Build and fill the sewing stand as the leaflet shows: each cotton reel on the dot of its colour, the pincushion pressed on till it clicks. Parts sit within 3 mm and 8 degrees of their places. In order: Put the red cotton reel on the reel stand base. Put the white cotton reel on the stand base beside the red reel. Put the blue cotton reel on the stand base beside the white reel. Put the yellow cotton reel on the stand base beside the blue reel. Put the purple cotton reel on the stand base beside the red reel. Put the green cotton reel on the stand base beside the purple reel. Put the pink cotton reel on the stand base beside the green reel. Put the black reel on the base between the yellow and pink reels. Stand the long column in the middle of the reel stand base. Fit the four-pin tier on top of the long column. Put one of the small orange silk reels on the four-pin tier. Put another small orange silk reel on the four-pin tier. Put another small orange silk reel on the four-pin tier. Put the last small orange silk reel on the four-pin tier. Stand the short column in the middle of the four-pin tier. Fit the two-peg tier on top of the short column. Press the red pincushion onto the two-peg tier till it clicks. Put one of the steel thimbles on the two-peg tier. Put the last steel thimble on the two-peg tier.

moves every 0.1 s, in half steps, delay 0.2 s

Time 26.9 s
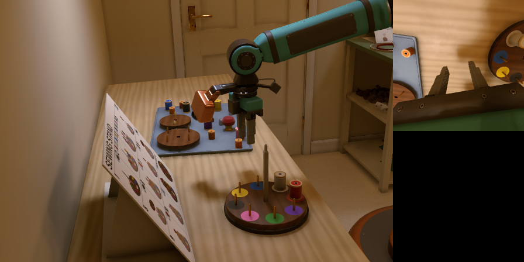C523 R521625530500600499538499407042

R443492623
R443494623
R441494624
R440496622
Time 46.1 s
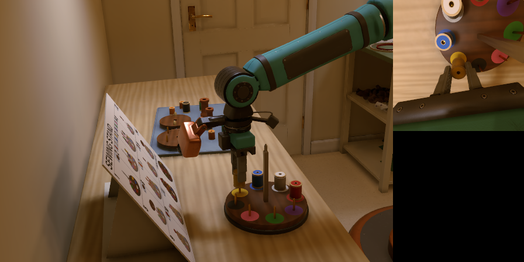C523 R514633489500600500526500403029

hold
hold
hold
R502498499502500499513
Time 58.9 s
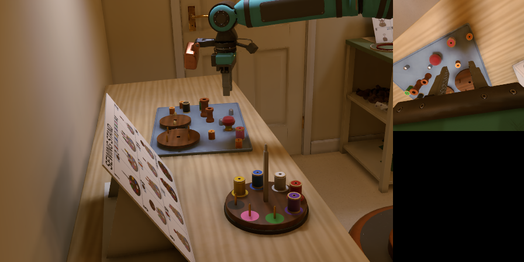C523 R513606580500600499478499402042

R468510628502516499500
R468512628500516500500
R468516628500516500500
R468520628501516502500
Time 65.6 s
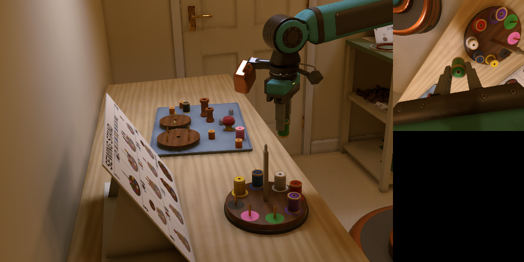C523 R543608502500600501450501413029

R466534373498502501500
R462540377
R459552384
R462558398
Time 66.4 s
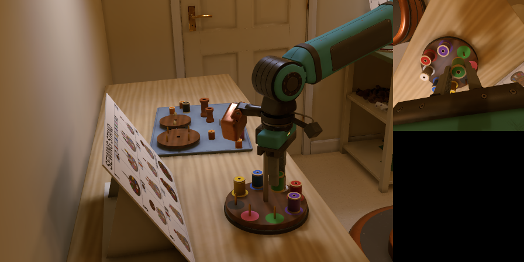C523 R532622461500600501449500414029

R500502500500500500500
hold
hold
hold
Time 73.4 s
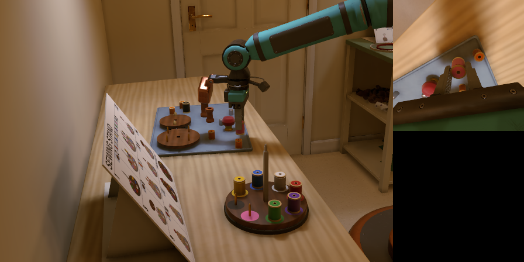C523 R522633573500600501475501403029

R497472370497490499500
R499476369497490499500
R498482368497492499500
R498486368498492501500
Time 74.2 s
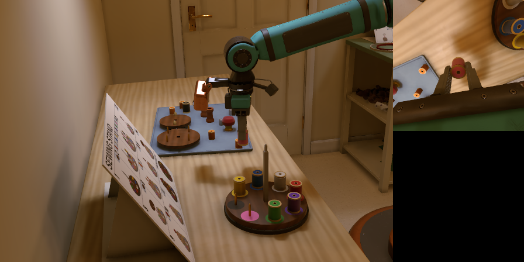C523 R520623529500600501485501401029

R497496366498492501500
R497496366497492499500
R495500367497492499500
R495504367497490499500
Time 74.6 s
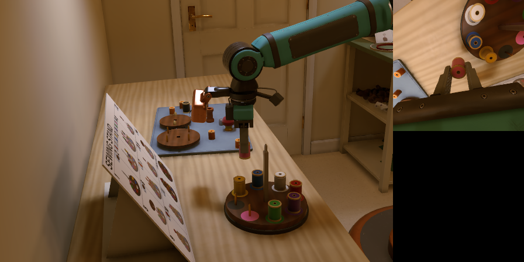C523 R519623506500600501491501400029

R495506367498490501500
R497508370498492501500
R496512378500494500500
R496516403
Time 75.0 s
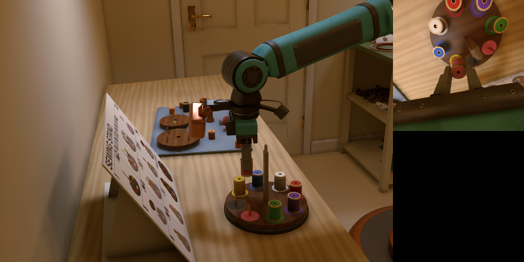C523 R518623483500600501497501400029

R497518431
R499512464
hold
hold
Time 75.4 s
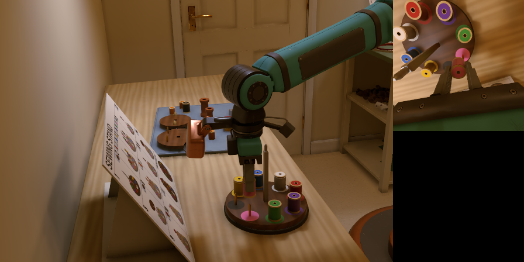C523 R518626464500600501499501400029

hold
R501500502
R501508502498498501500
R501516502
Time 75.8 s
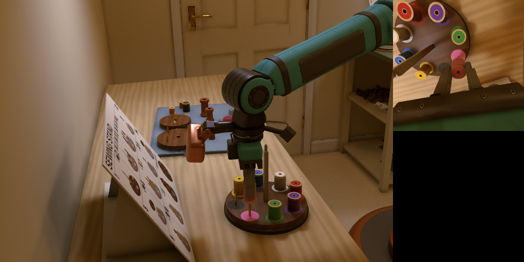C523 R518627463500600501499501400029

R501524502
R501526502
R501534502
R503540501
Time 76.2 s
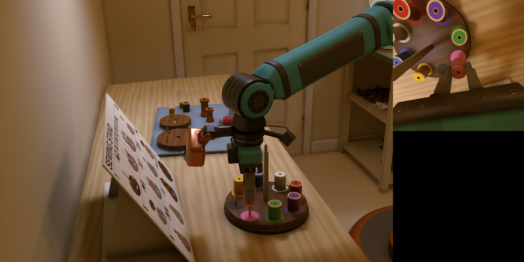C523 R517630463500600500500500400029

R503536501
R502526499
hold
hold
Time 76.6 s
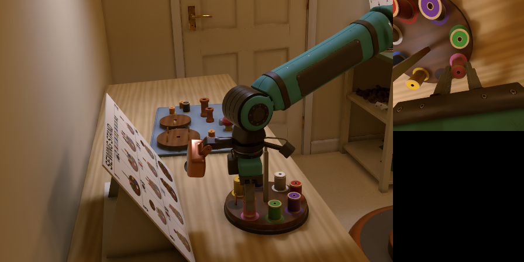C523 R517637463500600500500500400029

hold
R501500502500500500514
hold
hold
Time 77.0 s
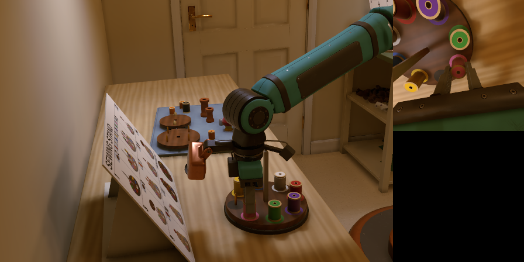C523 R517638463500600500500500400028

R502496499
R502492499
R502476499
R501460506
R499450523
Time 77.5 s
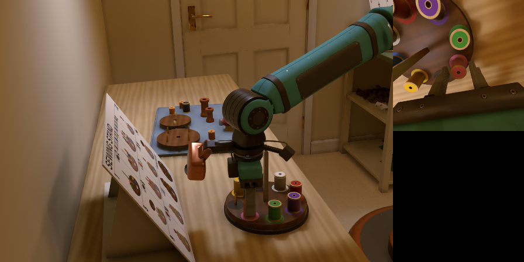C523 R517638463500600500500500400042

R493452547500502500500
R484460581
R478468607500504500500
R475476624500504500500
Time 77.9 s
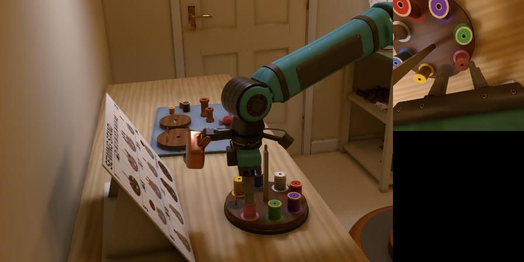C523 R517631466500600500500500400042

R475482629500506500500
R475486629
R474488629502506499500
R474488629
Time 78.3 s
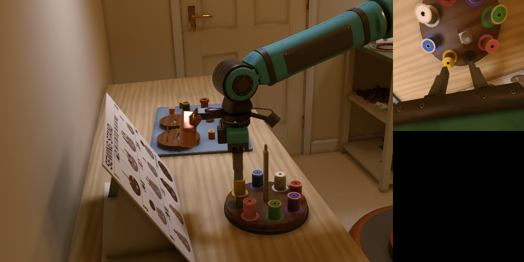C523 R512626486500600499497499400042

R475490631503506501500
R475492631501506502500
R474492629501506502500
R474494629500506500500
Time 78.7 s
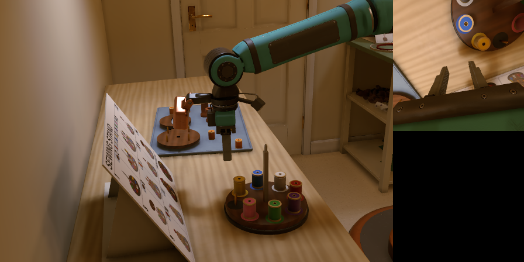C523 R507625508500600499494499400042

R474494629
R474496629503506501500
R475496629503506501500
R475498629503506501500
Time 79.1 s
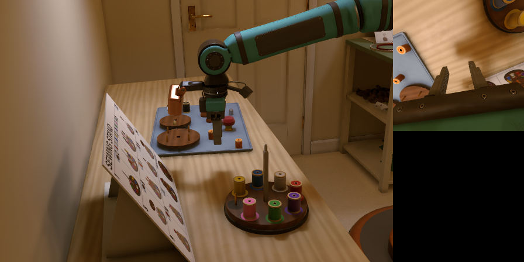C523 R502624531500600499491499400042

R475498629
R474498629502504499500
R474498629502506499500
R474500629501506502500
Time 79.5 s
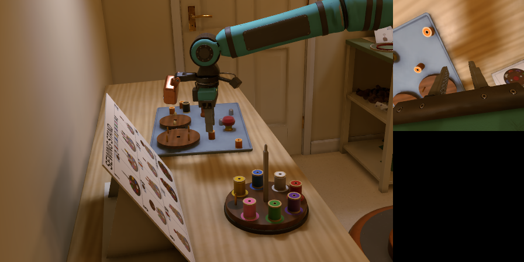C523 R498624553500600499487499401042

R475500629501506502500
R475500629501506502500
R475502629502506499500
R474502629503506501500
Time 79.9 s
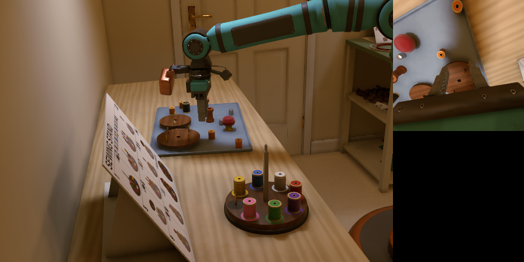C523 R493624576500600499484499401042

R474504629503506501500
R475504629
R475506629500506500500
R475508629
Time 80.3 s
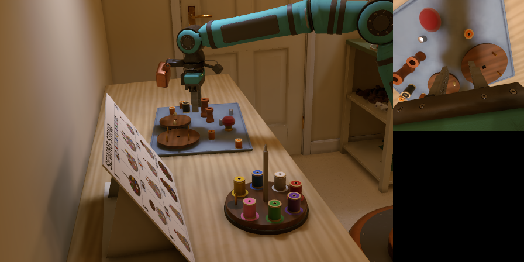C523 R488625599500600499480499402042

R475508629500506500500
R475512629503506501500
R474514627503506501500
R475518624
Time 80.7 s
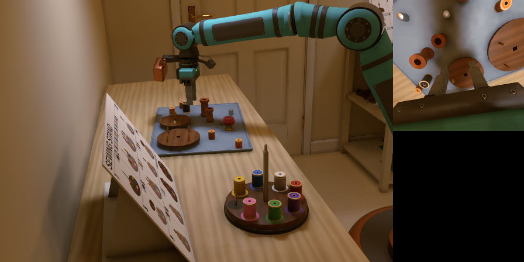C523 R483627621500600499477499403042

R478522616
R484526590500502500500
R491526559
R497516529
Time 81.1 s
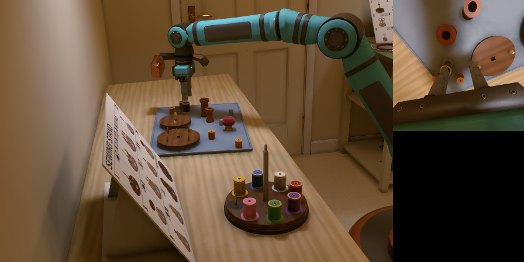C523 R478630643500600500475500403042

hold
hold
R502496499
hold
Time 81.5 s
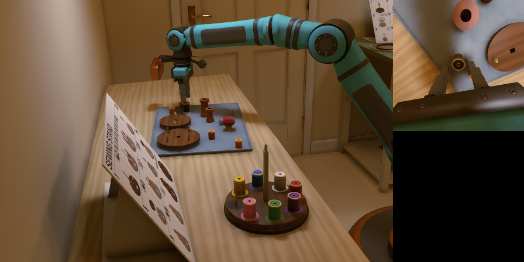C523 R476634651500600499474499403042

R502500499
R502508499
R502518499
R502528499
R504532498
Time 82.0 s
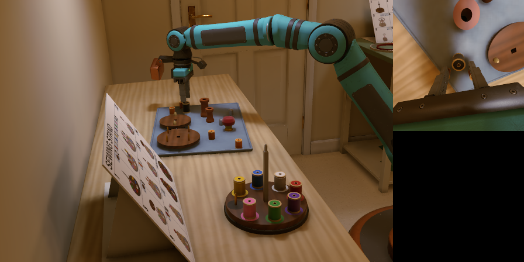C523 R476635651500600500474500403042

R504528498
R504518498503500501500
R502508499
R502502499501500502481
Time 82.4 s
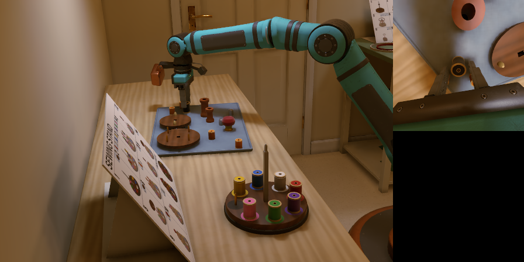C523 R476640651500600500474500403042

hold
hold
R502498499500500500500
R504494498
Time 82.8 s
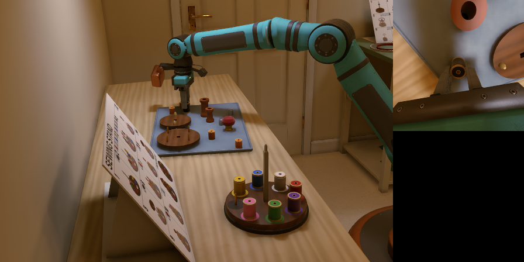C523 R476642651500600500474500403028

R504480495500500500494
R505464484
R511452453
R518452418500498500500
R523458390
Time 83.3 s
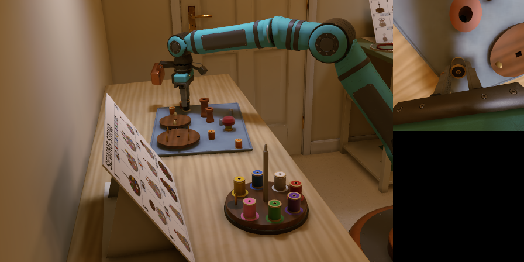C523 R476638650500600500474500403028

R526462375500498500500
R526468371500498500500
R527472368500496500500
R527476368
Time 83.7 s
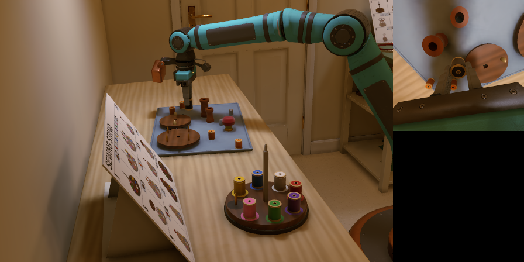C523 R480632631500600501475501403028

R527478368
R526480366497498499500
R526480366497496499500
R527482368
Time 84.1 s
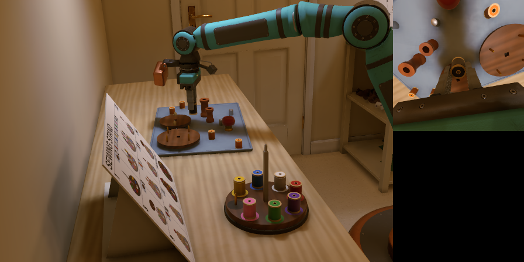C523 R485628608500600501477501403028

R529482367500496500500
R529482367
R528484365500496500500
R526486366
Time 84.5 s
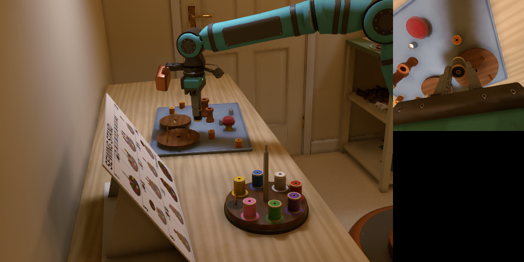C523 R489626585500600501479501402028

R526486366498496501500
R527488368
R527486368498498501500
R529490367498498501500
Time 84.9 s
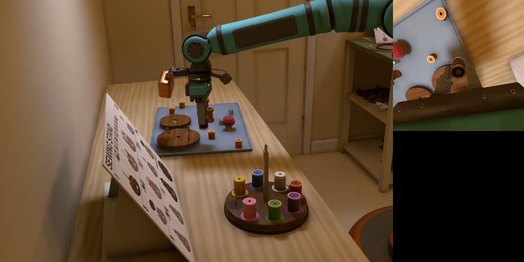C523 R493624561500600501481501402028

R528490365497496499500
R528492365
R526492366499496498500
R526492366
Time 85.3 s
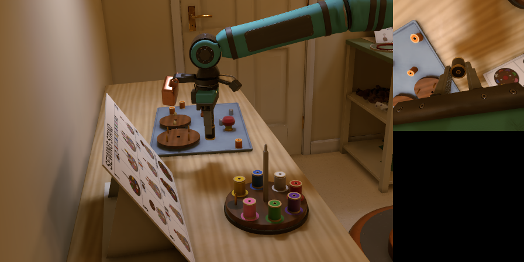C523 R498622538500600501483500402028

R528494365500496500500
R528496365
R526498366498496501500
R526500366
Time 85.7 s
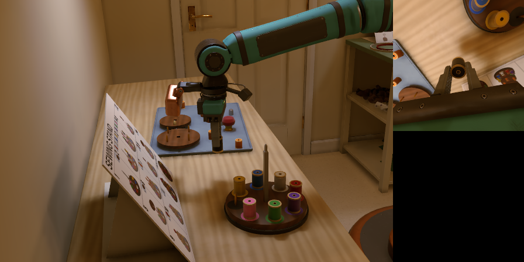C523 R502621515500600501484501401028

R527504368
R527510368498498501500
R526516378
R519522404
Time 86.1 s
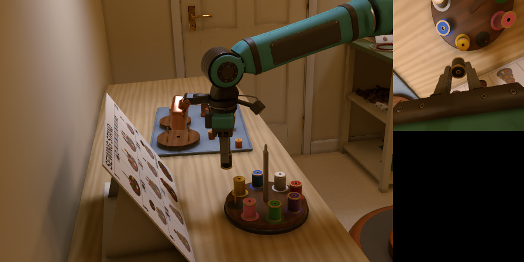C523 R507622492500600501486501401028

R513522434
R507516467499500498500
R504506486
hold
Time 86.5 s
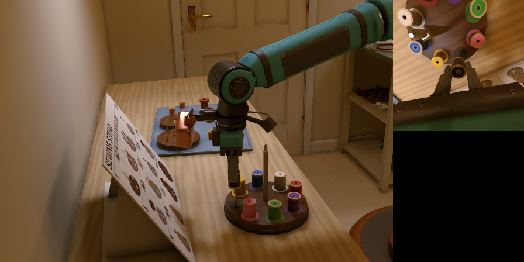C523 R510626476499600500487500401028

hold
R501500502
R501508502
R501516502
R503522501
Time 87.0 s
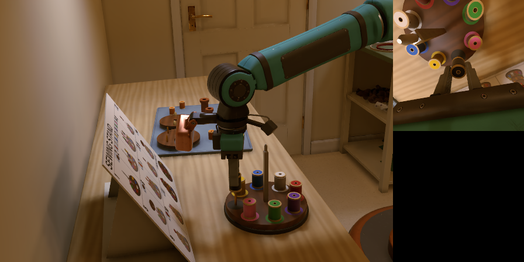C523 R510627475500600500487500401028

R503526501
R503534501
R502540499
R502536499
